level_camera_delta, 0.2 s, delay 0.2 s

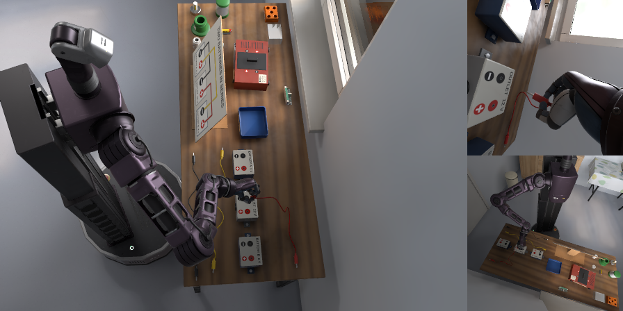R 169 1370 398, 62 62 -49, 65 -4 76, 0, tips 15 29 90, 16 46 91, 5 37 52, -9 36 47, -19 35 43. Base. Camera 1503, 6 92 38, 100 -7 0

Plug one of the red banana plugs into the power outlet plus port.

R486523473478490490500t502518488i504482487m500501499r500500500l500500499
